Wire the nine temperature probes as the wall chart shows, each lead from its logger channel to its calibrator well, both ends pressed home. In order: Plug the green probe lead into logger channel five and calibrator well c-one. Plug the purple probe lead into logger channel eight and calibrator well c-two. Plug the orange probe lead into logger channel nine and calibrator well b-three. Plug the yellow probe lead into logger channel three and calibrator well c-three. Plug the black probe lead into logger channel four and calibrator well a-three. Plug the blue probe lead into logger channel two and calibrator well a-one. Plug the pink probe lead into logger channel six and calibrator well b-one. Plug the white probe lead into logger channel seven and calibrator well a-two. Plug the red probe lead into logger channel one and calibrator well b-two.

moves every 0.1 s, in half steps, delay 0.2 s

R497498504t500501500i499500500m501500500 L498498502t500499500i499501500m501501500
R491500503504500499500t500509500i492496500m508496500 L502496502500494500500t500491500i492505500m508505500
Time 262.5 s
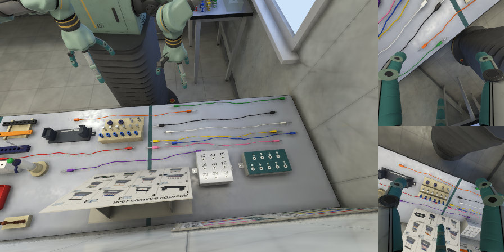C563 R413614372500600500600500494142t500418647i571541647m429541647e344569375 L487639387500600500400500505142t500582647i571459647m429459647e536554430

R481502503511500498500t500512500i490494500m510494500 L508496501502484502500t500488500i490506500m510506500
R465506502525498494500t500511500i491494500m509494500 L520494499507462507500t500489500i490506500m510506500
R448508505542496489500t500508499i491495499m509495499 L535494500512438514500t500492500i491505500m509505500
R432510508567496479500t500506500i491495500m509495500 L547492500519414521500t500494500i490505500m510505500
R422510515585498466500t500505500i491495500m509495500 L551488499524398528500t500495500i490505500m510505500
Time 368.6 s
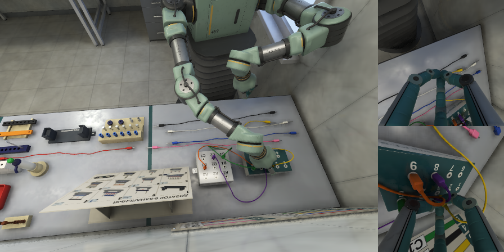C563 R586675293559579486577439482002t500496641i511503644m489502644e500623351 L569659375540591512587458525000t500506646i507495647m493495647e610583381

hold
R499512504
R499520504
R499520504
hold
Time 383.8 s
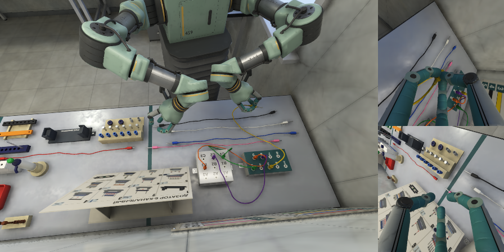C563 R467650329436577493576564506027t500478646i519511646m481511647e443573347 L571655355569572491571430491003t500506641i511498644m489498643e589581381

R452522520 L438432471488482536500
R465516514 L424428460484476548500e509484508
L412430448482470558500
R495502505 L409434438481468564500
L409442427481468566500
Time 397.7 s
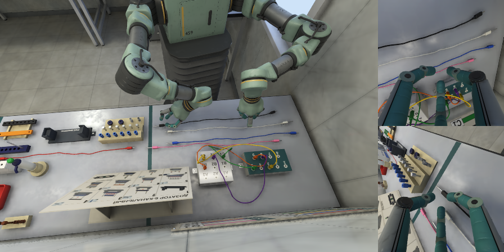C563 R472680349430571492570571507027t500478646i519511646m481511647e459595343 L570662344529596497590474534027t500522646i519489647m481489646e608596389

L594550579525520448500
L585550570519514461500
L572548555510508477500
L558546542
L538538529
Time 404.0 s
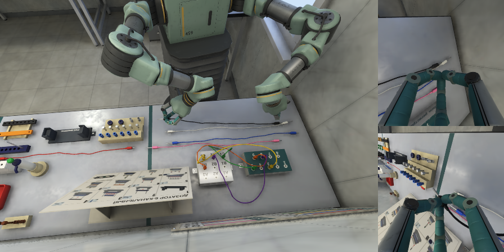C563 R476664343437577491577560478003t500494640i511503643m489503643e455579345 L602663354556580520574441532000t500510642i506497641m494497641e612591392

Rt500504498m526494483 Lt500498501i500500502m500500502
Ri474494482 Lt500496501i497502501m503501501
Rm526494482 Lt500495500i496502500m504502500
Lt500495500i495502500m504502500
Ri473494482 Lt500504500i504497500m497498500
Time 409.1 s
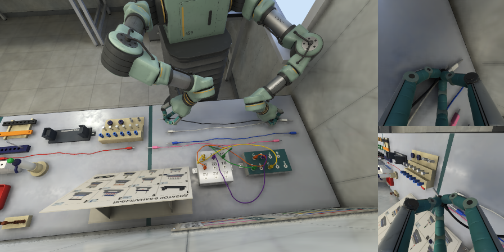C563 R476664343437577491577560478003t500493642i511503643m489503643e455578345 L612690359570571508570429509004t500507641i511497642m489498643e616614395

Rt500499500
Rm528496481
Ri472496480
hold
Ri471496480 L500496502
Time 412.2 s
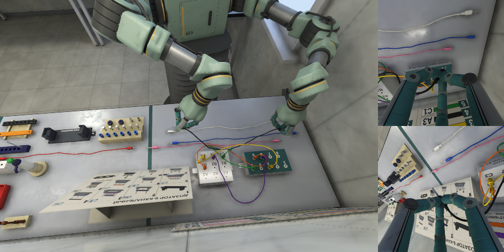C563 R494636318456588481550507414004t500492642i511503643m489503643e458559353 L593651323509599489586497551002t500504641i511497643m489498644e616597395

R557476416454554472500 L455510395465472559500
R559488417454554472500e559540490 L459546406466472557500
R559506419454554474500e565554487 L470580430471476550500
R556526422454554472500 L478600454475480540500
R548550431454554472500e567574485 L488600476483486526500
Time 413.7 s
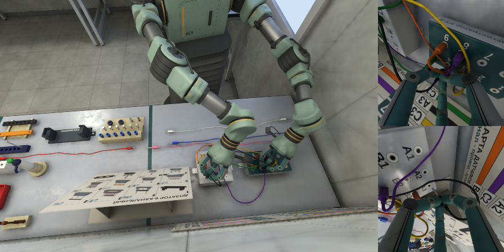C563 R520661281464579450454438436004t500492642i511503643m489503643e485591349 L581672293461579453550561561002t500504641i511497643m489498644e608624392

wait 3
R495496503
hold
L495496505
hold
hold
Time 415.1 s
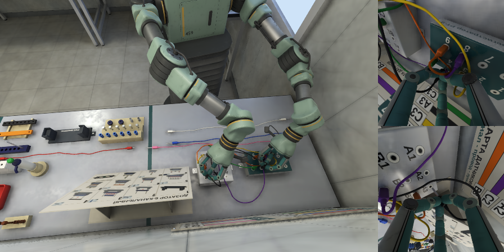C563 R519662281464579450454439436004t500492642i511503643m489503643e485591348 L579672294461579453550561561002t500504641i511497643m489498644e608624393

R498496502 L497500504
L506504501
L511500498
L511498498
hold
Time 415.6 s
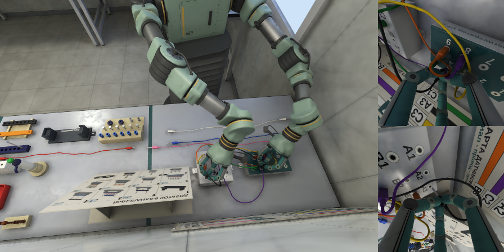C563 R519662281464579450454439436004t500492642i511503643m489503643e485591348 L579673294461579453550561561002t500504641i511497643m489498644e609625393

hold
hold
L493492503
L489492504
L487494504
L489500504
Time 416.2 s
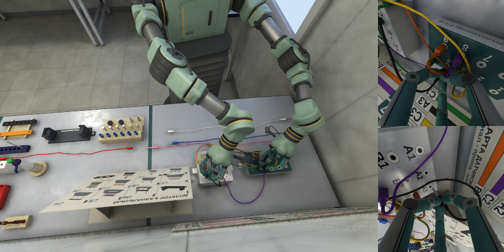C563 R519662281464579450454439436004t500492642i511503643m489503643e485591348 L580673293461579453550561561002t500504641i511497643m489498644e608625392

L493504503
L497506504
L506504503
L512500502
L520500503
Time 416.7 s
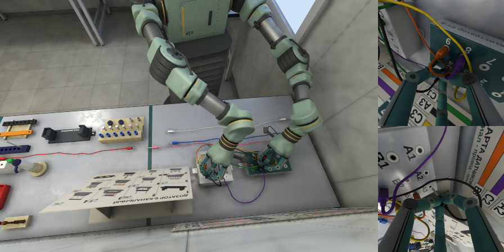C563 R519662281464579450454439436004t500492642i511503643m489503643e485591348 L579673294461579453550561561002t500504641i511497643m489498644e608625392

Ri471497481 L522500504i476510484
L524500504
L522500504
Lt500490494
Lm525510483
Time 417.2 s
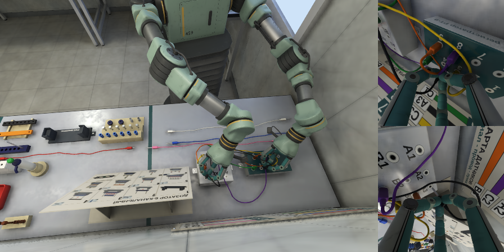C563 R519662281464579450454439436004t500492642i511503643m489503643e485592348 L583674293461579453550561561001t500504640i511497643m489498644e608625393

L493498503
L485498504t500490494
L479498504
L477498504i476511483
L479498503m526511482
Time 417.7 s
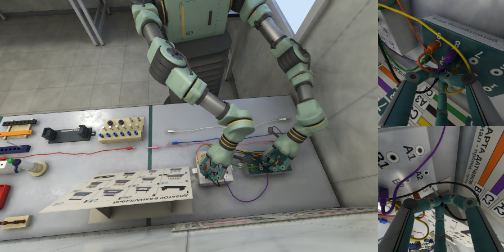C563 R519662281464579450454439436004t500492642i511503643m489503643e485592348 L583674293461579453550561561001t500503641i511497644m489498644e608625393

L483498503
hold
hold
hold
hold
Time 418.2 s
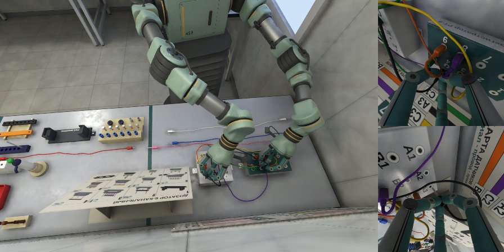C563 R519662281464579450454439436004t500492642i511503643m489503643e485592348 L580673294461579453550561561001t500503641i511497644m489498644e608625393

R501502506
R503506507 L499500506
R501508506i472497481m528498482 L499504506
R495506503 L499508506
R491506503 L497512504
R490508500 L498516502
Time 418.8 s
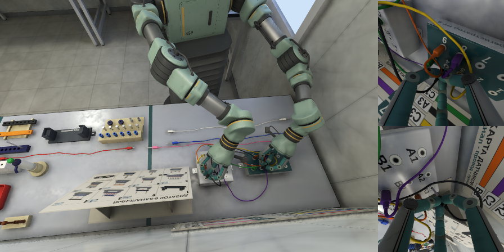C563 R520663281464579450454438436004t500492642i511503643m489503643e485592349 L581674294461579452550561561001t500503641i511497644m489498644e608625393

R492510501
R496512499
hold
hold
hold
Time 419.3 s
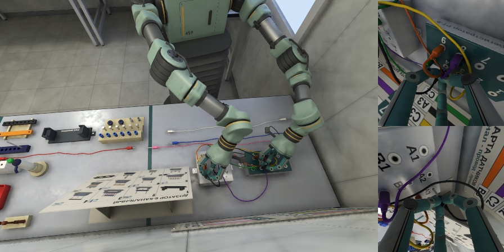C563 R519665281464579450454438436004t500492642i511504643m489503643e485594348 L581674294461579452550562561000t500502640i511497644m489497644e608626393

hold
hold
R498498502 L495512503
hold
R498500500
hold
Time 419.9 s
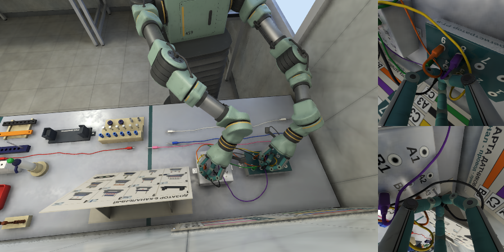C563 R519666281464579450454438436004t500492642i511504643m489503643e485594348 L581674294461579452550562561000t500501640i511497644m489497644e607626393

hold
hold
L496500501
L496488501
L495486503
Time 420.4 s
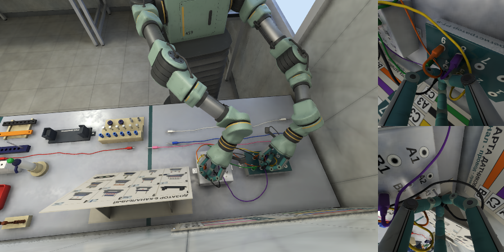C563 R519666281464579450454438436004t500492642i511504643m489503643e485595348 L581674294461579452550562561000t500501640i511497644m489497644e608626393

L497488508
Rm527497483 L498494510t500496498i481507489m520507488
L499500508t500497498i482506490m519507489
Rm528497482 L497504504
Ri471496481 L498506502t500496498
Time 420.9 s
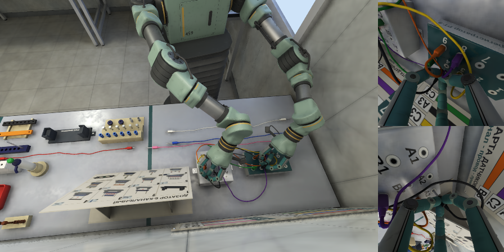C563 R519666281464579450454439436004t500492642i511504643m489503643e485594348 L580673294461579453550561561001t500502640i511497644m489498644e609625393

L498506502
L497506504
Ri472497481 L495506503t500494496i479508487m522508486
Rt500501500 L495502503t500495497i480508488m521508487
Lt500493496i478509486m523509485
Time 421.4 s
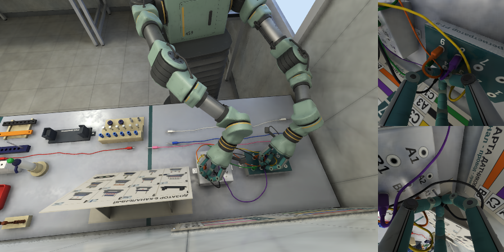C563 R519666281464579450454439436004t500492642i511504643m489503643e485594348 L581675294461579453550561561001t500502641i511497644m489498645e608626393

Lt500491494i475510483m526510482
Lt500490494i474511482m527511481
Ri471496481 L495502503
L495508503
L495516503
hold
L495510503
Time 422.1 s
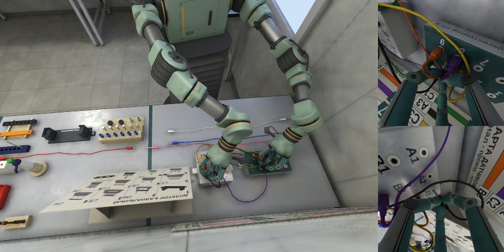C563 R519666281464579450454438436004t500492642i511504643m490503643e485594348 L581675294462579453550561561000t500502640i511498644m489498645e608626393

Ri472497481
hold
hold
Ri471496481 L495512503
L497516504
L497520504
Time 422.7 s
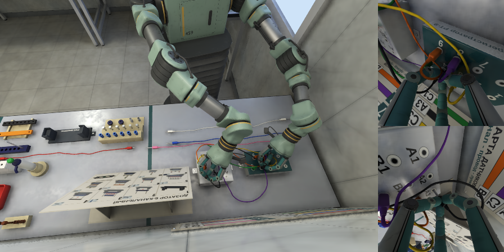C563 R519666281464579450454438436004t500492642i511504643m490504643e485595348 L581676294461579452550561561000t500502640i511497644m489498645e608627393

L497522504
R498498502 L495522503
Ri472497481
hold
Lt500492495
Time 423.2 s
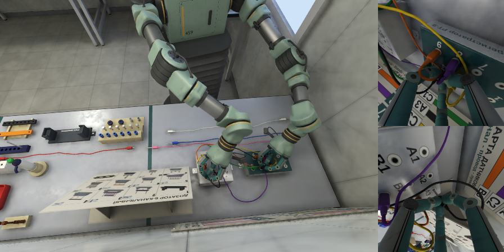C563 R519666281464579450454438436004t500492642i511504643m490503643e485595348 L581678295461579452550562561000t500500639i510499644m490498644e607628393

Ri471496481m527497483
hold
hold
L493504503t500510506i497494501m502498500
Lt500503503i487500495m513504494
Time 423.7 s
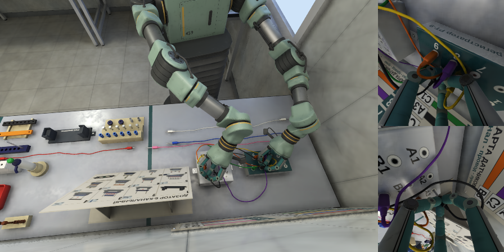C563 R519666281464579450454438436004t500492642i511504643m490504643e485595348 L581679294461579452550561562000t500498639i511501643m490498644e607628393

L493498503t500495497i477506486m522509485
L493494503t500492495i475510483m526511482
Lt500500499i484505490m517506489
Lt500514505i499496499m502497498
Lt500522507i509490503m492492502
L495496503t500524508i510488503m491491502
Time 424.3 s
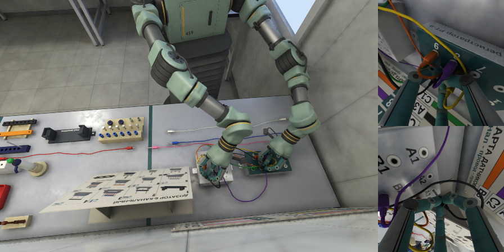C563 R519666281464579450454439436004t500492642i511504643m489504643e485594348 L581679294462579453550561562000t500499639i510502644m490498644e607628393

Lt500523507i510488503
Lt500520506i504492502m496495502
Rm528497482 Lt500519506i500497501m499498501
L503504507t500519506i498499500
L503492507t500519506
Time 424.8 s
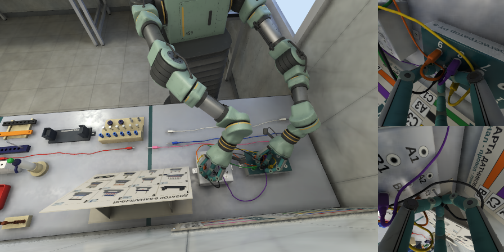C563 R519666281464579450454439436004t500492642i511504643m489503643e485594348 L580677294461579452550562561023t500515643i521490647m481490646e607628393

Rm527497483 L503480507t500520506
L503470507t500519505
Ri471497481 L503470507
L501476504t500508502
Lt500501501
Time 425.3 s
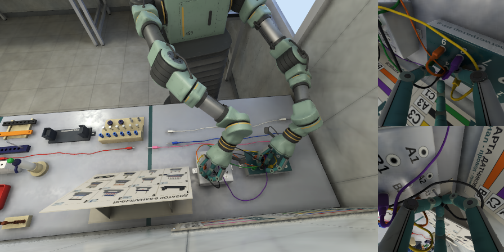C563 R519666281464579450454439436004t500492642i511504643m490504643e485594348 L580674294461579453550561561032t500529648i519489647m481489647e608626393

Lt500496500
L497496504t500493499
Lt500492498
Lt500491498
Lt500492498
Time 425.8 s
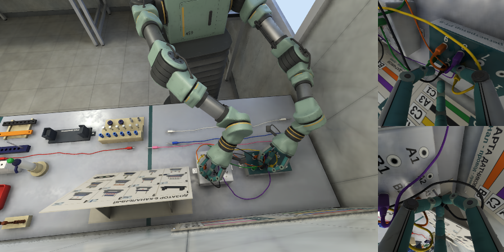C563 R519666281464579450454439436004t500492642i511504643m489504643e485594348 L581672294461579453550561561035t500532650i519489647m481489647e609625393

hold
Lt500497499
hold
hold
R497504504 Lt500494500i495503500m505503500
R497512504
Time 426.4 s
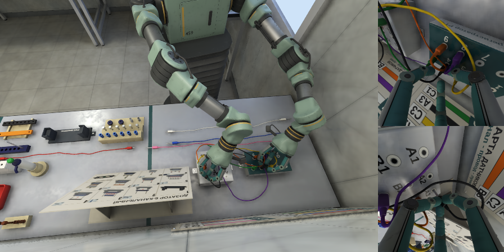C563 R519666281464579450454439436004t500492642i511504643m489504643e485594348 L581672294461579453550561561028t500522647i519489647m481489647e609625393

R497518504 Lt500494500i495503500m505503500
R497522504i472497482 Lt500494499i495503499m505503499
Rt500512492i476488484m524488484 Lt500494500i495503500m505503500
Lt500494500i495503500m505503500
R496504501t500511493 Lt500495500i496503500m504503500
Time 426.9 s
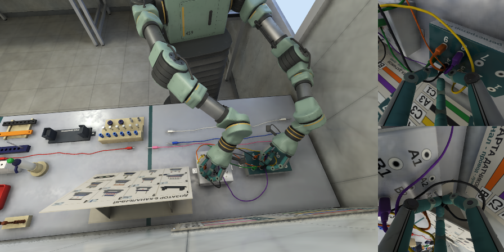C563 R519668281464579450454438436004t500493642i511504643m489504643e485596348 L581672294461579453550561561013t500514647i513492647m487492647e609625393

R494500501t500510494i476490484 Lt500494500i495503500m505503500
Rt500504498i483494490m517494490 Lt500494500i495503500m505503500
Rt500493503i496502499m503502499 Lt500494500i495503500m505503500
Rt500486506i506507503m493508503 Lt500493499i499501499m502501499
Rt500484505i508509503m492509503 Lt500491495i490506494m510506494
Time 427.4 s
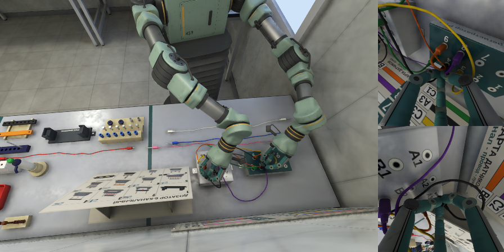C563 R519668281464579450454438436003t500494641i511502644m489502643e485596348 L581671294461579453550561561001t500507648i508495648m492495648e609625393

Rt500486504i508509503m492509503 Lt500491495i489507494m512507494
Rt500491502m495504502 Lm511507494
Ri501501500m499501500
R499494504
R499486504 L497502504t500498498i495504496m505504496
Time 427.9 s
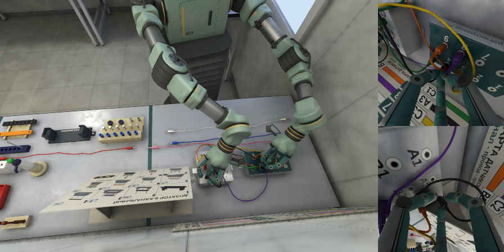C563 R519669281464579450454439436030t500476647i519511647m481512647e485597348 L581671294461579453550561561000t500505648i507495648m493495648e609625393

R501476506t500505499i497498500m503497500 L497504504t500499498i496503497m504503497
R501470506t500512499i496497500m504497500 Lt500507499i504498498m496498498
R501472506t500507499 Lt500507499i504498499
R501480506t500506499i496497500m504498500 Li505498499m496498499
Rt500504500i496498500m504498500 Li503499500
